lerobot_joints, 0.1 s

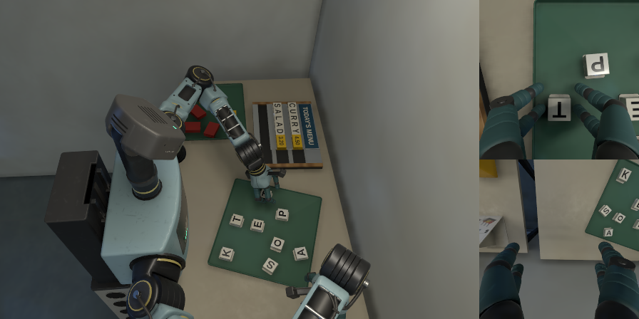R joints 121 60 -96 106 111 -106 -42, 427 -262 302, 0 0 -100, 0 100 0, 112, tips 19 -66 131, 19 66 131, -19 66 131, -19 -66 131. L joints 58 73 -83 137 49 -65 139, 391 204 30, 35 -13 -93, -35 -94 0, 44, tips 19 30 131, 19 -30 131, -19 -30 131, -19 30 131. Torso joints 683. Base. Camera 225 -491 1162, 5 60 -80, 100 -8 0
{"right_j1.pos": 120.7, "right_j2.pos": 60.0, "right_j3.pos": -95.8, "right_j4.pos": 105.7, "right_j5.pos": 110.7, "right_j6.pos": -105.8, "right_j7.pos": -42.1, "right_grip.pos": 100, "right_thumb_x.pos": 18.6, "right_thumb_y.pos": -65.9, "right_thumb_z.pos": 131.1, "right_index_x.pos": 18.6, "right_index_y.pos": 65.8, "right_index_z.pos": 131.2, "right_middle_x.pos": -18.6, "right_middle_y.pos": 65.7, "right_middle_z.pos": 131.2, "right_ring_x.pos": -18.6, "right_ring_y.pos": -65.7, "right_ring_z.pos": 131.2, "left_j1.pos": 57.7, "left_j2.pos": 73.5, "left_j3.pos": -83.1, "left_j4.pos": 136.6, "left_j5.pos": 49.1, "left_j6.pos": -65.0, "left_j7.pos": 139.4, "left_grip.pos": 39, "left_thumb_x.pos": 18.6, "left_thumb_y.pos": 30.0, "left_thumb_z.pos": 130.8, "left_index_x.pos": 18.6, "left_index_y.pos": -30.0, "left_index_z.pos": 130.9, "left_middle_x.pos": -18.6, "left_middle_y.pos": -29.6, "left_middle_z.pos": 131.1, "left_ring_x.pos": -18.6, "left_ring_y.pos": 30.0, "left_ring_z.pos": 130.9, "t1.pos": 682.8, "forward.pos": 0.0, "left.pos": 0.0, "turn_left.pos": 0.0}

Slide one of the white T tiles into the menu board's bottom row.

{"right_j1.pos": 120.7, "right_j2.pos": 60.0, "right_j3.pos": -95.8, "right_j4.pos": 105.7, "right_j5.pos": 110.7, "right_j6.pos": -105.8, "right_j7.pos": -42.1, "right_grip.pos": 100, "right_thumb_x.pos": 18.6, "right_thumb_y.pos": -65.8, "right_thumb_z.pos": 131.2, "right_index_x.pos": 18.6, "right_index_y.pos": 65.7, "right_index_z.pos": 131.2, "right_middle_x.pos": -18.6, "right_middle_y.pos": 65.7, "right_middle_z.pos": 131.2, "right_ring_x.pos": -18.6, "right_ring_y.pos": -65.7, "right_ring_z.pos": 131.2, "left_j1.pos": 57.7, "left_j2.pos": 73.5, "left_j3.pos": -83.1, "left_j4.pos": 136.6, "left_j5.pos": 49.1, "left_j6.pos": -64.9, "left_j7.pos": 139.4, "left_grip.pos": 30, "left_thumb_x.pos": 18.6, "left_thumb_y.pos": 25.1, "left_thumb_z.pos": 130.8, "left_index_x.pos": 18.6, "left_index_y.pos": -25.0, "left_index_z.pos": 130.9, "left_middle_x.pos": -18.6, "left_middle_y.pos": -24.7, "left_middle_z.pos": 131.1, "left_ring_x.pos": -18.6, "left_ring_y.pos": 25.0, "left_ring_z.pos": 130.9, "t1.pos": 682.8, "forward.pos": 0.0, "left.pos": 0.0, "turn_left.pos": 0.0}
